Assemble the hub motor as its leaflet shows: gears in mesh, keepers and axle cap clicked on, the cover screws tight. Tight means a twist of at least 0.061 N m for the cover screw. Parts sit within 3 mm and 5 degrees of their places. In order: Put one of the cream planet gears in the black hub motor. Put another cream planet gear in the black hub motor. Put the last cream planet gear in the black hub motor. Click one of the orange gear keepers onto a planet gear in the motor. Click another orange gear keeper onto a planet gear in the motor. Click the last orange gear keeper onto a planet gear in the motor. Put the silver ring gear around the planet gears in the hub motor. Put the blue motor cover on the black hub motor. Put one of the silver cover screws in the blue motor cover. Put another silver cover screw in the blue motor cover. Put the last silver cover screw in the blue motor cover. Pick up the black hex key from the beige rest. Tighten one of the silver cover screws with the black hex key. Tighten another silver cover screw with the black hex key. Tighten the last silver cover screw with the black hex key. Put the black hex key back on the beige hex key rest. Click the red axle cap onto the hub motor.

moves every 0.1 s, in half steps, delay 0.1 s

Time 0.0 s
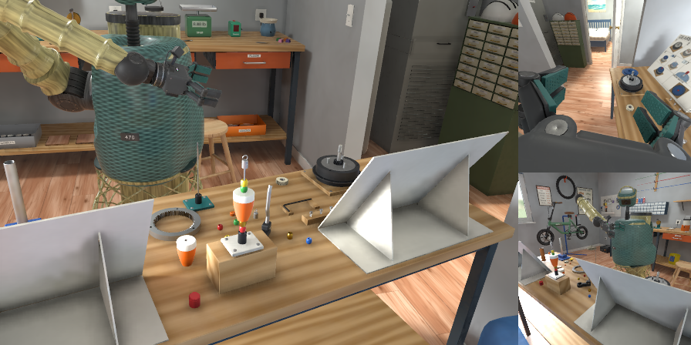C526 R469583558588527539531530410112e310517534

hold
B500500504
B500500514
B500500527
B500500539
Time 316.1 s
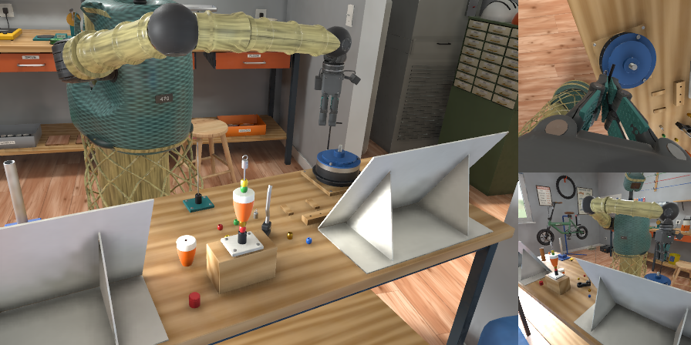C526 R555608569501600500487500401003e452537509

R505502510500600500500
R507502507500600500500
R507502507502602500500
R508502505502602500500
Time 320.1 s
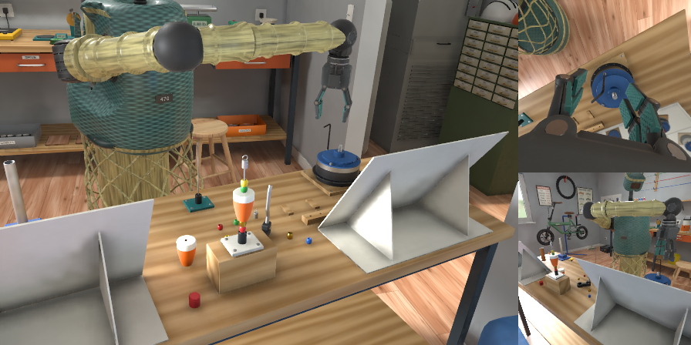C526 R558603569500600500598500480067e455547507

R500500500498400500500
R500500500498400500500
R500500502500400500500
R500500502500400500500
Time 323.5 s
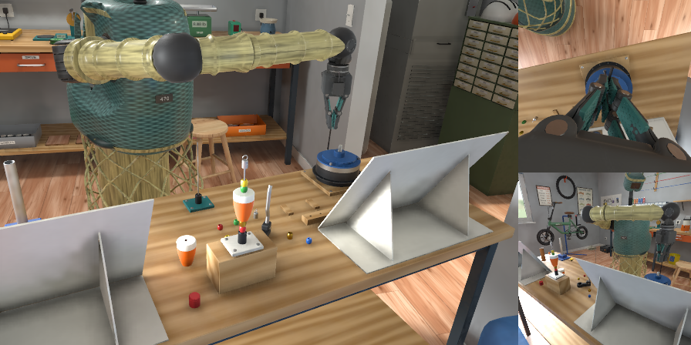C526 R558608566501600500600499496003e455553505

R498502496
R498502498500498500500
R500502498500482500500
R502500500500468502500
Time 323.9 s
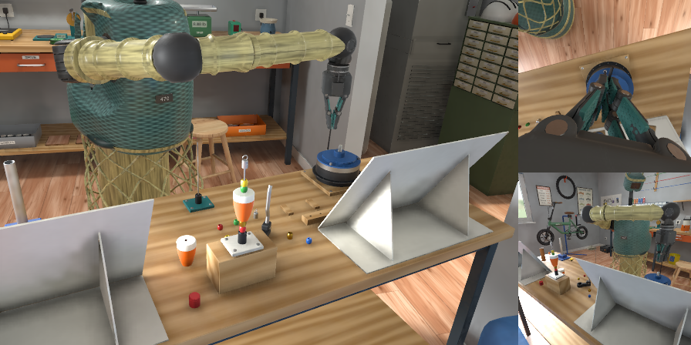C526 R558608566501600500600499494003e454553505

R504500500500474502500
R502500500498490500532
hold
hold
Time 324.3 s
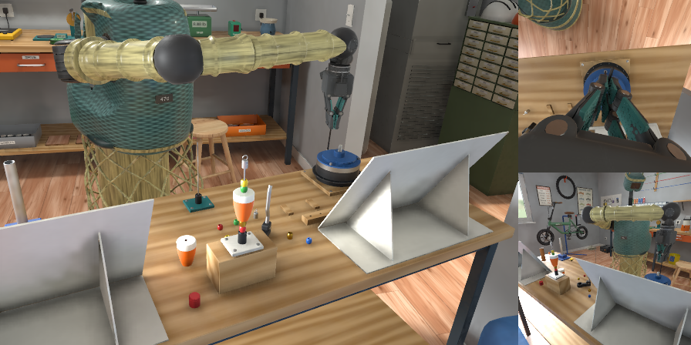C526 R558608566500600500599500510008e455553506

hold
R500498502
R500484502
R500468500500498500500
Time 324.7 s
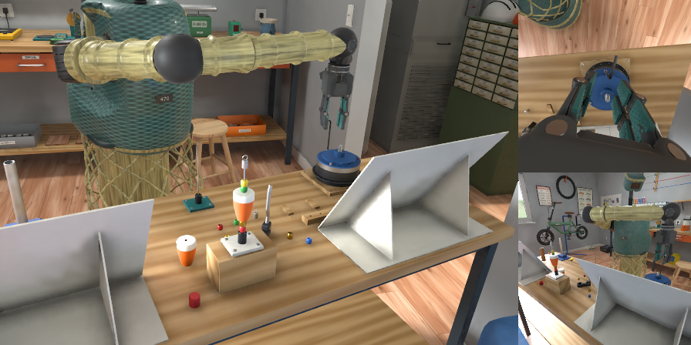C526 R558608566500600500599500510038e455553506

R498458500500496500500
R496456500496492500500e498482504
R494472498488480499500
R492496499482468495500
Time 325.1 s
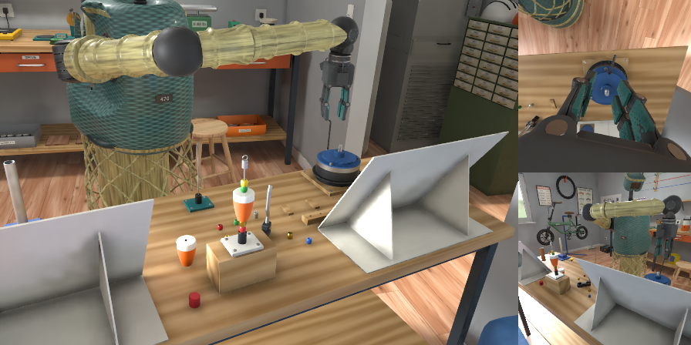C526 R558601566500600499599500512038e455549506

R486512499475454490500
R484516497469442486504
R484516497468438483500
R484516499470438480500
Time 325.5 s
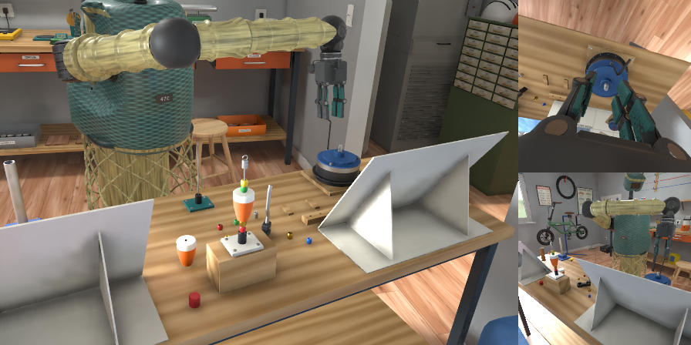C526 R556601566510598482589499546038e452544506

R482518497474438476497
R484516497478438474500e450504452
R484518499482438471500e443520442
R484518501485438469500
